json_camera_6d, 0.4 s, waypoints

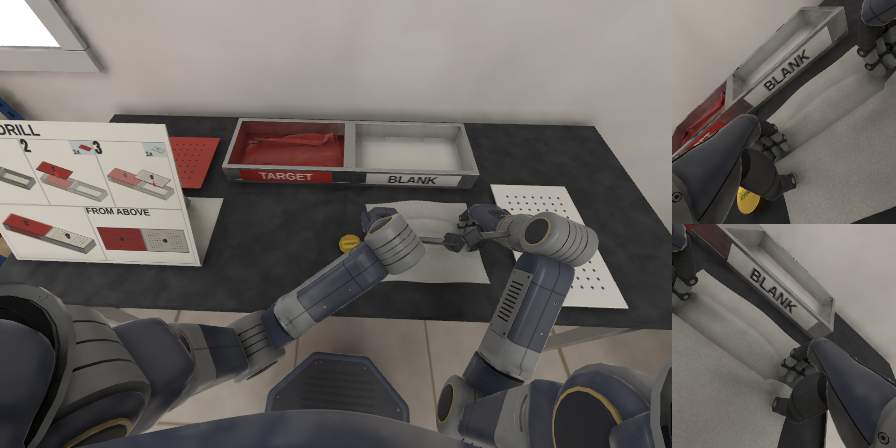R 301 34 636, -1 52 85, -3 -85 52, 28, tips 15 26 124, 21 68 125, 4 68 125, -13 69 122, -27 71 109. L 110 41 632, 1 52 85, -6 85 -52, 30, tips 15 -24 125, 21 -69 125, 4 -69 125, -13 -70 122, -28 -72 109. Base. Head 5 57. Camera 573, 0 -54 -84
{"right": {"position": [0.301, 0.034, 0.636], "rotation": [-0.999, 0.022, -0.023, -0.031, -0.854, 0.520], "gripper": 0.028, "thumb": [0.015, 0.026, 0.124], "index": [0.021, 0.068, 0.125], "middle": [0.004, 0.068, 0.125], "ring": [-0.013, 0.069, 0.122], "little": [-0.027, 0.071, 0.109]}, "left": {"position": [0.110, 0.041, 0.632], "rotation": [0.998, 0.046, -0.045, -0.063, 0.852, -0.520], "gripper": 0.030, "thumb": [0.015, -0.024, 0.125], "index": [0.021, -0.069, 0.125], "middle": [0.004, -0.069, 0.125], "ring": [-0.013, -0.070, 0.122], "little": [-0.028, -0.072, 0.109]}, "base": [0.000, 0.000, 0.000], "head": [0.087, 1.002]}

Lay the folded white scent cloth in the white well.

{"right": {"position": [0.300, 0.035, 0.638], "rotation": [-0.999, 0.022, -0.023, -0.031, -0.855, 0.517], "gripper": 0.025, "thumb": [0.015, 0.028, 0.124], "index": [0.021, 0.066, 0.125], "middle": [0.004, 0.066, 0.125], "ring": [-0.013, 0.066, 0.122], "little": [-0.027, 0.068, 0.109]}, "left": {"position": [0.110, 0.042, 0.633], "rotation": [0.998, 0.048, -0.047, -0.065, 0.852, -0.520], "gripper": 0.027, "thumb": [0.015, -0.028, 0.125], "index": [0.021, -0.067, 0.125], "middle": [0.004, -0.066, 0.125], "ring": [-0.013, -0.068, 0.122], "little": [-0.028, -0.069, 0.109]}, "base": [0.000, 0.000, 0.000], "head": [0.087, 1.002]}
